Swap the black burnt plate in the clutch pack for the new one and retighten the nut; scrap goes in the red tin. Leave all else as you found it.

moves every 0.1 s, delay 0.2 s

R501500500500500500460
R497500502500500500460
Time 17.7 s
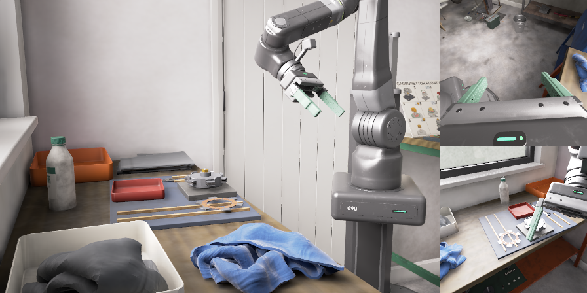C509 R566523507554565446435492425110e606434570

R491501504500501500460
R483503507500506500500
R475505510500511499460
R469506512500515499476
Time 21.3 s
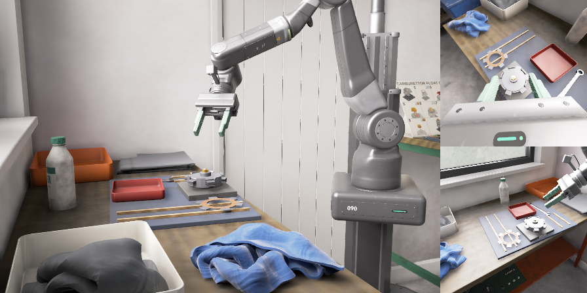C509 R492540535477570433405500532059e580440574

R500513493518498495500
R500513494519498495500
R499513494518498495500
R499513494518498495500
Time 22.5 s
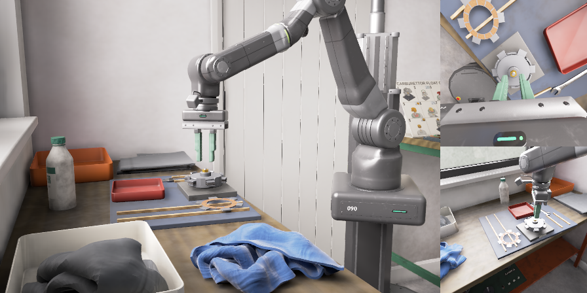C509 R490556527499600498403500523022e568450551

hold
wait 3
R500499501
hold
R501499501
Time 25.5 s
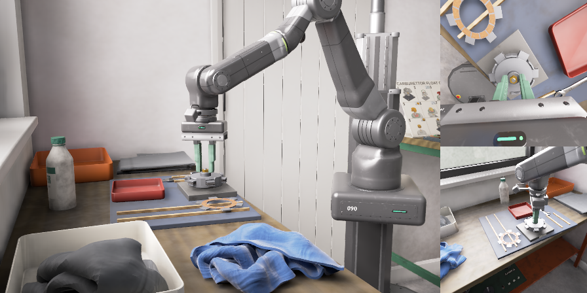C509 R490562527500600500403500524022e565452549

R501498501500500500478
hold
hold
hold
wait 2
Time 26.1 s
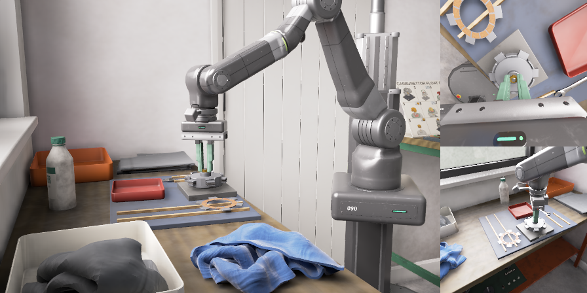C509 R490561527500600500403500524013e565452549

hold
R501501500
R501502500500498500500
R501502500500496500500
R501502500500493500500
R501502500500490500500
R501502501500487500500
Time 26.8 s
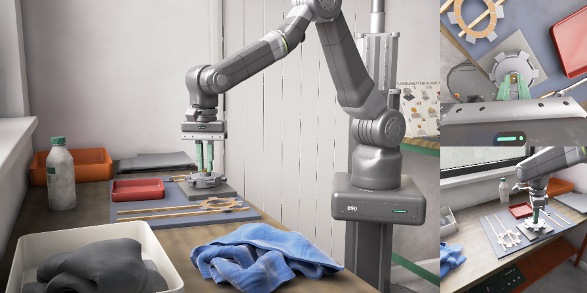C509 R490561527500600500402500520013e565452549

R501502501500484500500
R501502501500483500500
R501502500500488500500
hold
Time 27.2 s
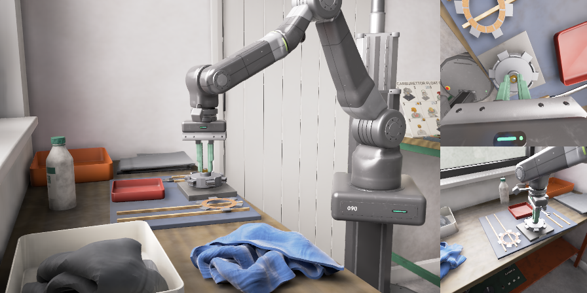C509 R490561527500600500400500502014e565452549

hold
R501501500
R501500500500498500510
R501499500500498500508
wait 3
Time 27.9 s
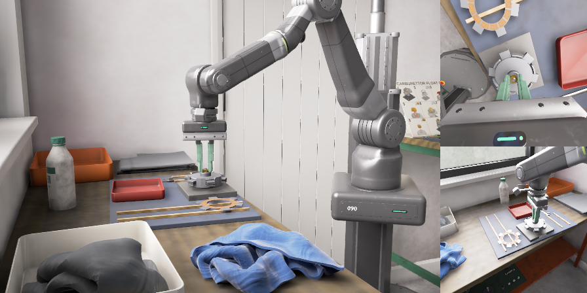C509 R490561527500600500400500498014e565452549

hold
hold
R501495501
R501491501
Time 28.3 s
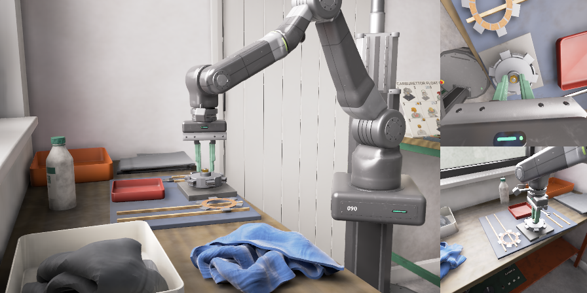C509 R490561527500600500400500497022e565452549

R501489500
R501490500500497501500
R501493500500482501500
R501497501500465500500
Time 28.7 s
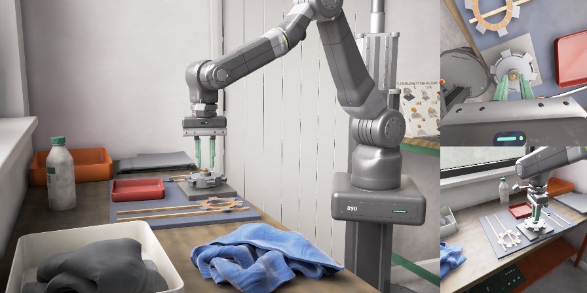C509 R490558527500600500400500495022e567451550

R501499501500456500500
R501500500500455500500
R501499500500455500500
R501499500500455500500
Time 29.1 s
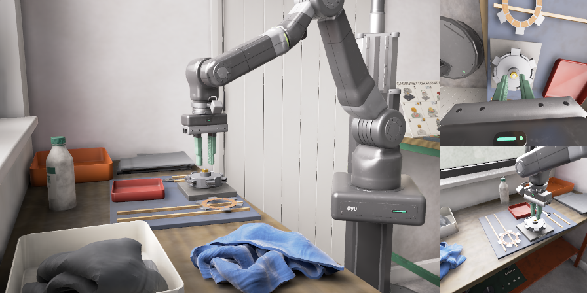C509 R490557527500600500420500440022e567451550

R501499501500455500500
R501500501500454500500
R501500500500454500500
R501499500500458500500
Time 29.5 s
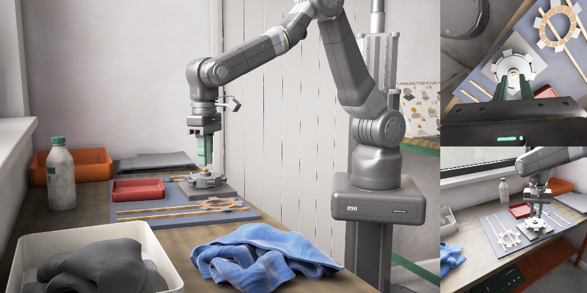C509 R490557527500600500475500403022e567451550

R501499500500474500500
hold
hold
R501499501500500500500
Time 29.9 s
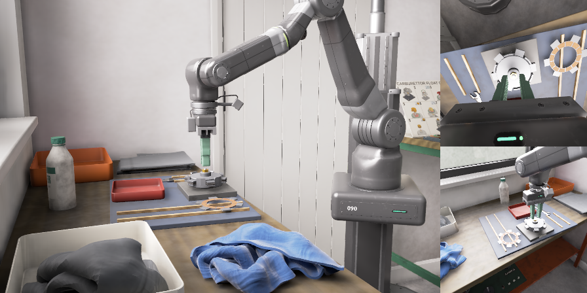C509 R490557527500600500515500401022e567451550

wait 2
R497499503
R491499507
R481499514500498500500
R472499520500496501500
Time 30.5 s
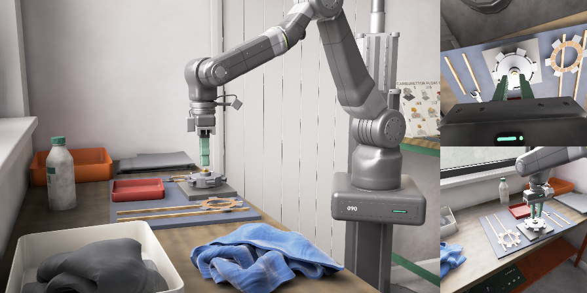C509 R488557528501600500515500401022e565452550

R465500525500495501500
R460499527500493500500
R459499529500492500500
R460500529500492501500
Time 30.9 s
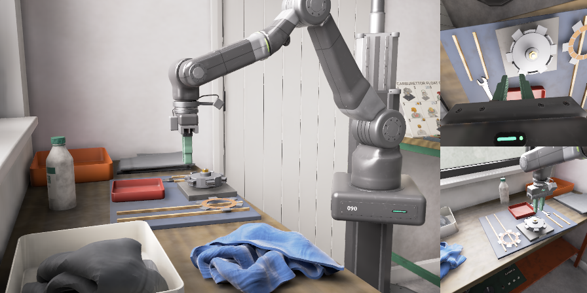C509 R473557538500600500523500403022e555458553

R465500525500494501500
R471502520500495500500
R478506515501495500500
R484512512501496501500
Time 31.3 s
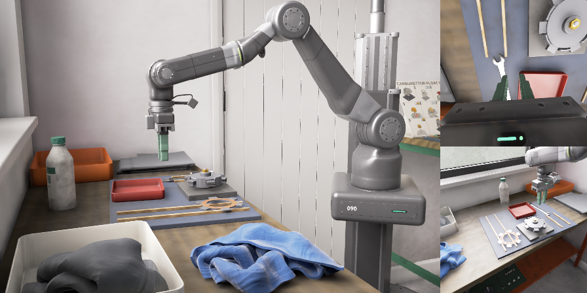C509 R457558549500600499533499406022e544467557

R489518508500496501500
R493522505500496501500
R497521503
R500517501500499500500
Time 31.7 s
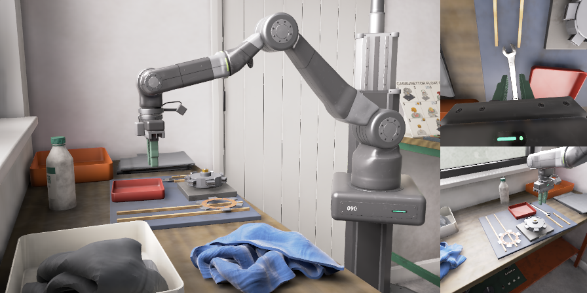C509 R452565552500600500539500408022e538473558

R501509501
R501503500
hold
hold
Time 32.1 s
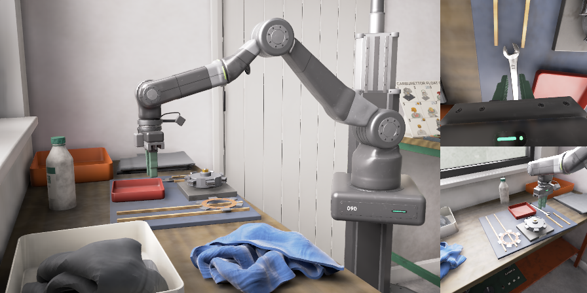C509 R451570553500600500540500408022e537475557

hold
R501500500
R500502500
R500504500
R501504500
R501504500
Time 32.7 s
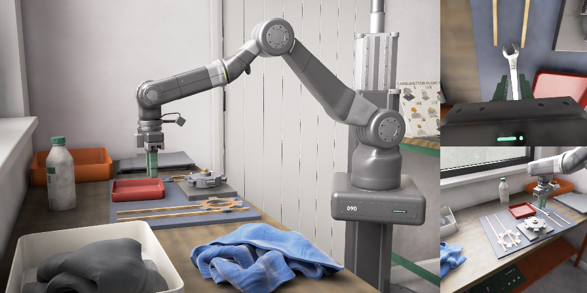C509 R451571553500600500540500408022e536475557

R501505500
R501505500
R501505500
R501504500
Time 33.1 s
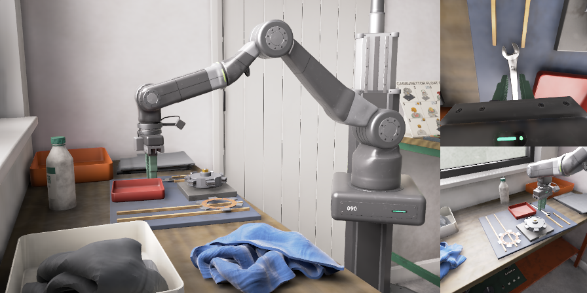C509 R451573552500600500540500408022e536476557

hold
hold
hold
R501499501500499500478
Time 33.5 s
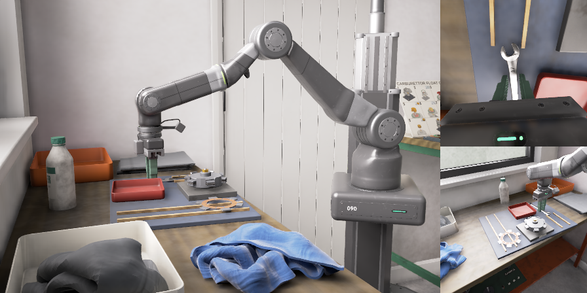C509 R451575552500600500540500408022e535477557

hold
hold
hold
hold
hold
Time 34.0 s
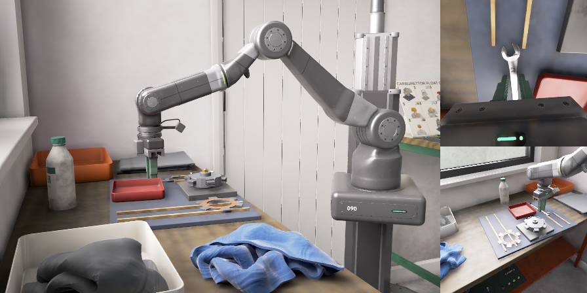C509 R451575553500600500541500409015e535477557

hold
hold
R501492500
R501483500
R501471500500502501500
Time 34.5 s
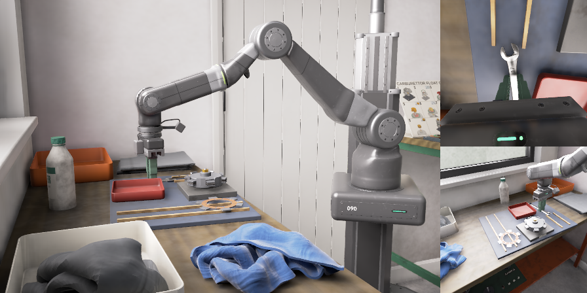C509 R451574552500600500540500409015e536477557

R501464500500504500500
R502464498500506500500
R505472495500507500500
R510482488500508500500
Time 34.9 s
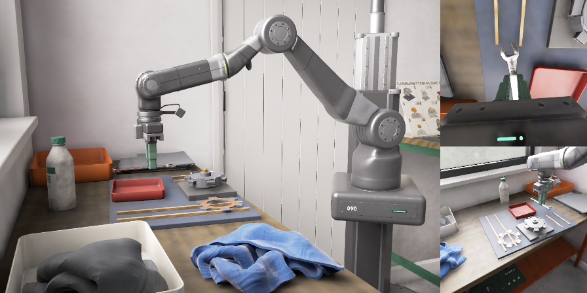C509 R451561552500600500535500406015e539472558

R515491481500509500500
R521496470500511500500
R527498463500513500500
R529498461499513500500
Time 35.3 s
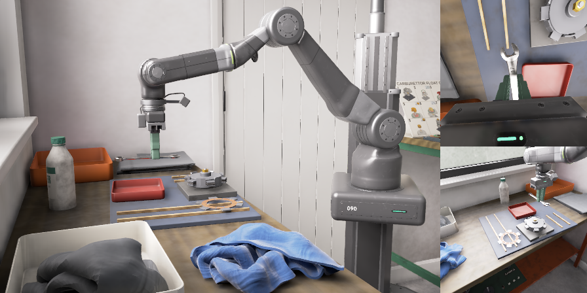C509 R457556544500600500522500402015e545467554

R528499463499513500500
R522502471500509500500
R516506479500505500500
R509510488
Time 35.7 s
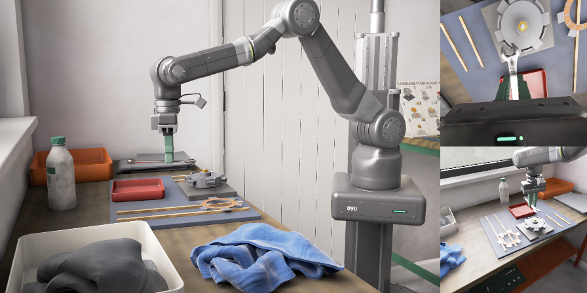C509 R469556528500600500504500400015e552462548

R505511495
R503508499
hold
hold
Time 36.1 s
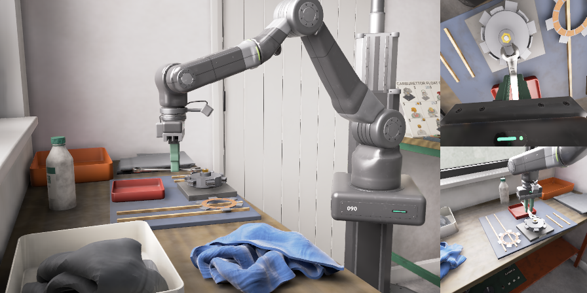C509 R471561525500600500502500400015e553463546

hold
R502498501
R504498501500499500500
R506499501500498500500
R506499500500498500500
R506499501500498500500
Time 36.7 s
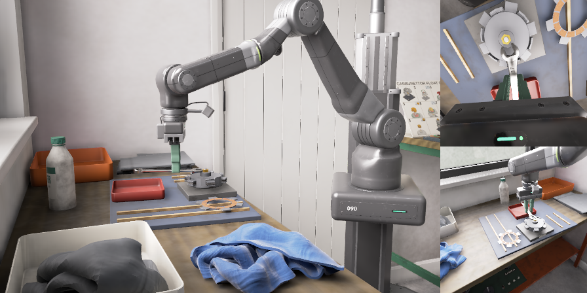C509 R472561525500600500503500400015e553462546

R507499502500497500500
R507498502
R506499501500498500500
R506499501500497500500
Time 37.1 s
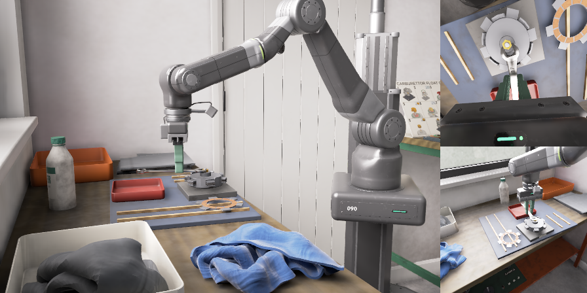C509 R474561525500600499506499400015e555460546

R506499501
R506499501501498500500
R506499501
R505499501501498499500
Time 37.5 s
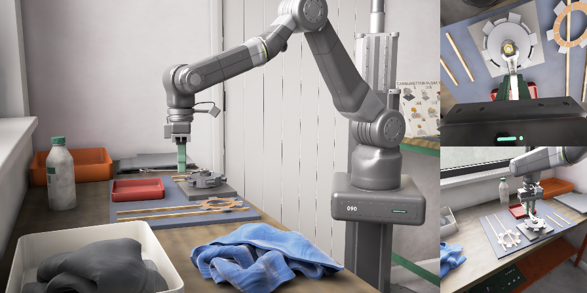C509 R475561525499600499507499400015e556459547

hold
hold
hold
hold
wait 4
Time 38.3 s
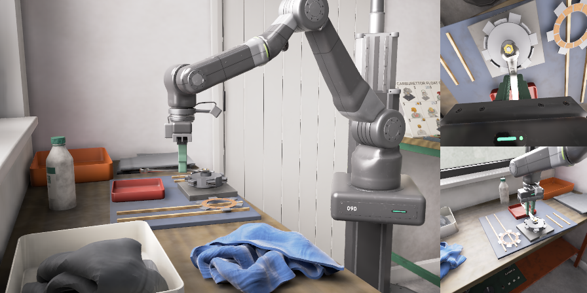C509 R476561525499600500508500400015e556459547

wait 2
R505500501
R505501501500498499500
R505502499500493499500
R505502496501487499500
R505501494501483499500
R505501494500482499500
R505501494500483499500
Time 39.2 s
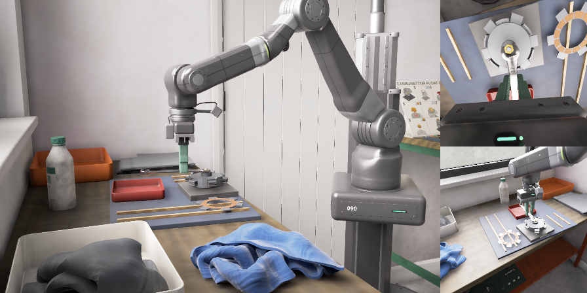C509 R477561523499600500522500402015e557459546

R504500495500485500500
R503499497500491500500
hold
R501499501500499500500
